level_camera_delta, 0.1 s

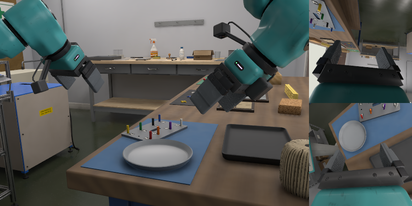R 110 110 491, -61 73 31, 61 18 77, 94. L -186 96 680, 34 77 53, -84 0 54, 94. Camera 224, 0 22 98, 100 2 0

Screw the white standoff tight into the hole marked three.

done
